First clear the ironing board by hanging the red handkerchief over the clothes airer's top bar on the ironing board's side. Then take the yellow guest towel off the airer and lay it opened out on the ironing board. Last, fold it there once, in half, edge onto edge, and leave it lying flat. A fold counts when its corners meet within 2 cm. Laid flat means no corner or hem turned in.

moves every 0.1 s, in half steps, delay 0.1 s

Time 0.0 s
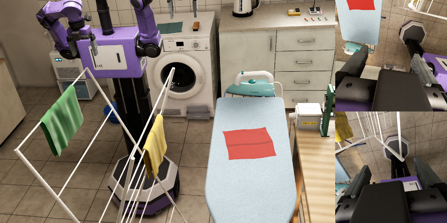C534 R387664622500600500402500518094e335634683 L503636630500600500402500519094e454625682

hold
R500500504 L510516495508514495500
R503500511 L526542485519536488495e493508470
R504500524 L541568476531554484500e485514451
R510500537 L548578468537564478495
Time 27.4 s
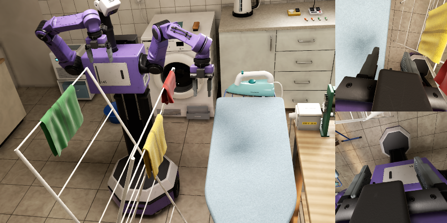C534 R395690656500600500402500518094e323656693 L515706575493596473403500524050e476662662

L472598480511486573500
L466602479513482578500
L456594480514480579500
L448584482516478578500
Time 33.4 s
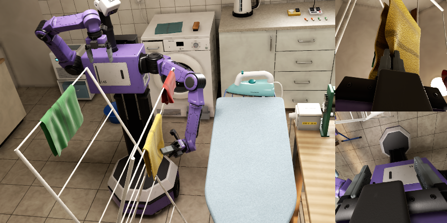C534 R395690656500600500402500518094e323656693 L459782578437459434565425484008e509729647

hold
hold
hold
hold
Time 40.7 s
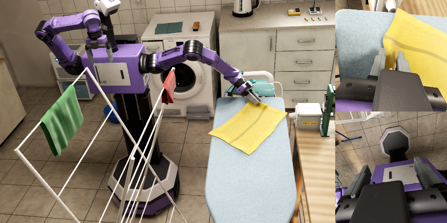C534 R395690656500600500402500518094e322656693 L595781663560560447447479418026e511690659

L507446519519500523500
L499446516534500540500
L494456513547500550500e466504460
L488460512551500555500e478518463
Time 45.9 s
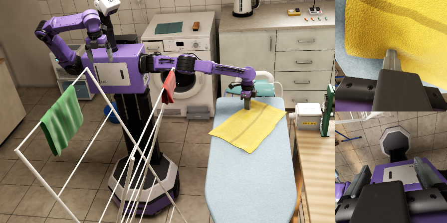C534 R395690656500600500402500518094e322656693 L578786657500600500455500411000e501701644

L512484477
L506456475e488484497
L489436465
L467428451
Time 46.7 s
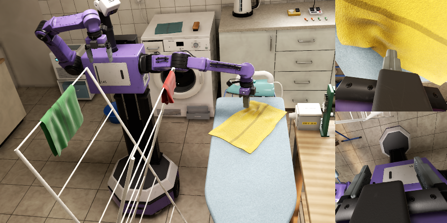C534 R395690656500600500402500518094e323656693 L573774644500600500455500411000e492695640

L425478404e426484475
L428476411e432486481
L447482437
hold
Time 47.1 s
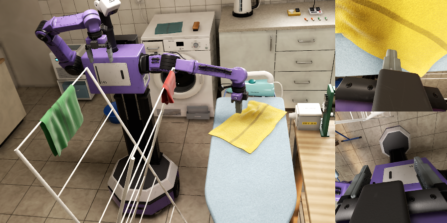C534 R395690656500600500402500518094e323656693 L560770628501600500455500411000e479692635

hold
hold
hold
L520504540498482499530
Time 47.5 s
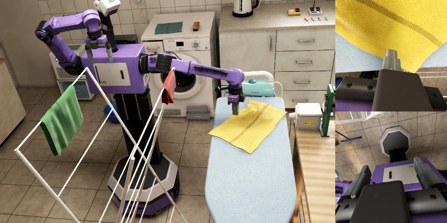C534 R395690656500600500402500518094e323656693 L557769624500600500455500411000e476692635

L541508579498462499540
L561512615496446500500e560502521
L568514622496444500500e565506524
L567514624496444500500e569508529
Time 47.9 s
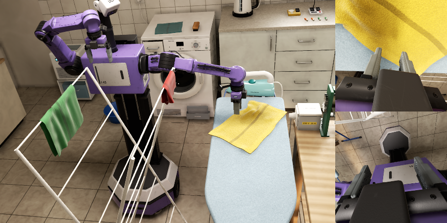C534 R395690655500600500402500518094e323656693 L562770633501600499471499404040e481691637

L565512623496442500500e571508534
L562512620496442500500e575510539
L564512622496442500500e578514546
L565514620496444500500e579516551
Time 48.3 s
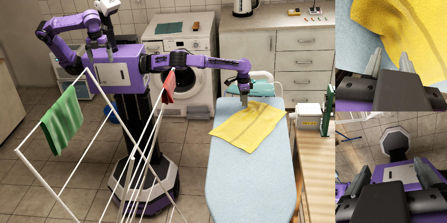C534 R395690656500600500402500518094e323656693 L573772654501600496504496400040e494693642

L563514614496446500500e574516555
L544510581497462501500e553514540
L522504544
hold
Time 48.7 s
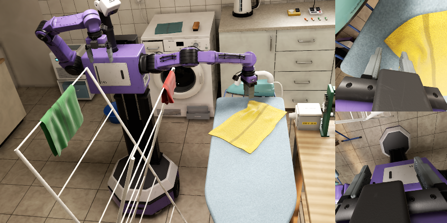C534 R395690656500600500402500518094e323656693 L584774673502600494534494406040e506695651

hold
hold
hold
hold
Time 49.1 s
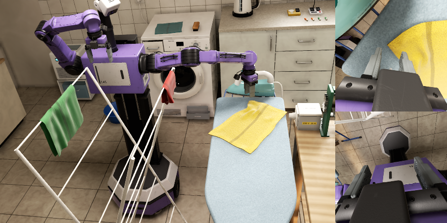C534 R395690656500600500402500518094e322656693 L584774674502600494536494407040e507696652

L503538495
L504572490
L502586489
L502568492500500500490
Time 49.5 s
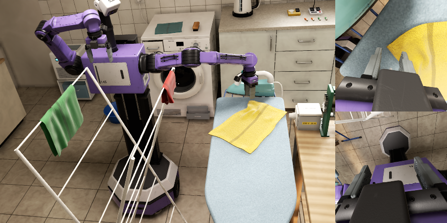C534 R395690656500600500402500518094e322656693 L585779674502600494536494407040e508698652

L501538498
L502516501500500500486
hold
L501514506502500501490
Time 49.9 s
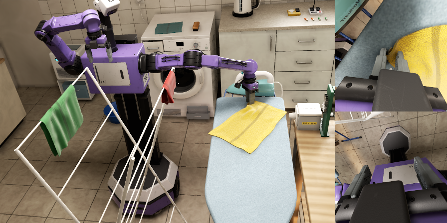C534 R394690656500600500402500518094e322656693 L585786672503600493536493407022e510700652

L501514506502500501490
L499514506502500501493
L499514506503500502493
L497514505503498502495
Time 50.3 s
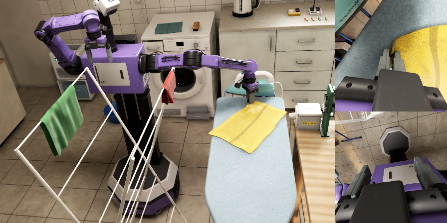C534 R394690656500600500402500518094e322656693 L585786672503600493536492407010e510700652

L497514505503498502495
L497514505
hold
L499512506
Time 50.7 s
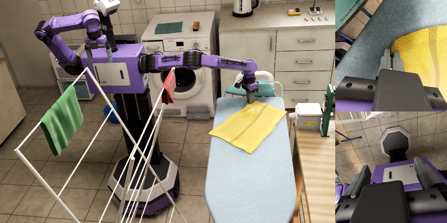C534 R394690656500600500402500518094e323656693 L585786672503600493537492407006e510700652

hold
L499508506
L497492505e494502494
L498472503
L497450498502500501490
L496434491
L492424486
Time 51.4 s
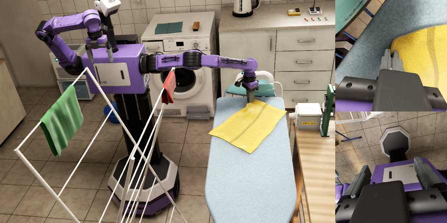C534 R395690656500600500402500518094e323657693 L585783673503600494537494407004e508699651

L493418481
L494414480e475468494
L495420478e477472495
L496442483
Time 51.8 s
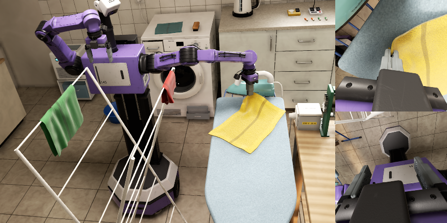C534 R395690656500600500402500518094e323656693 L584768669503600494537493407004e504692650

hold
hold
hold
hold
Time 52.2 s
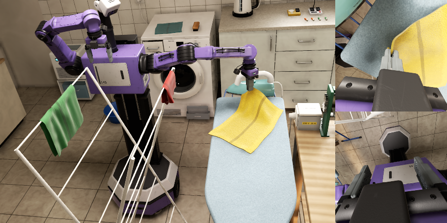C534 R395690656500600500402500518094e323657693 L583762668503600494537493407004e502691650

hold
hold
L496520518506500499500
L494542536510500499500
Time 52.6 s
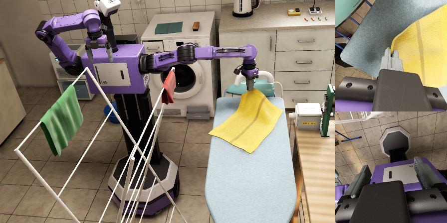C534 R395690656500600500402500518094e323657693 L584762668503600494537493407004e502691650

L493560550514500497500
L495562551515500498500
L495560546517500496500
L493556542515500498500e505538484
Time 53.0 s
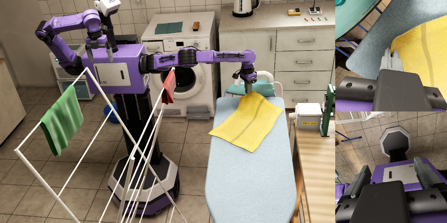C534 R395690656500600500402500518094e323657693 L583772675504600501537500407004e503694649

L492552535514500497500
L493550531514500497500
L495544523
L497536517506500499518
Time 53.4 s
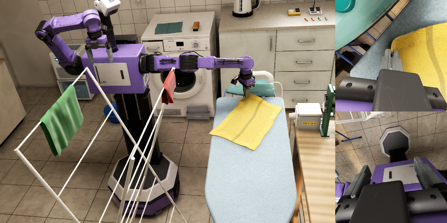C534 R395690656500600500402500518094e323656693 L581781681505599510537507407004e504700646

L498522511
L498510508
L499504506
L497498505
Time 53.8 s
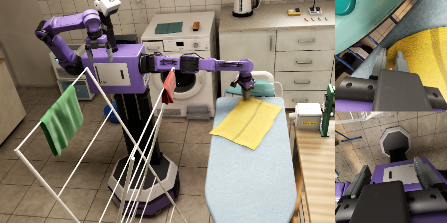C534 R395690656500600500402500518094e323656693 L581785683506599511537508407022e505702646

L495484509
L492466514
L490444513
L490428505e483478494
